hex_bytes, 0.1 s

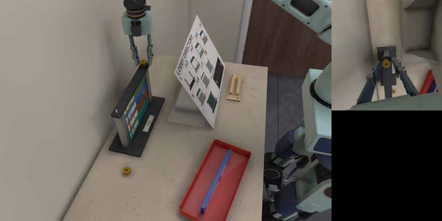R -125 582 836, 0 100 0, 100 0 -8, 37. Base. Camera 812, -5 72 69, 100 7 0

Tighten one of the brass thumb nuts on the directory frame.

7FC7FF8047FF7FF531BB2800800800
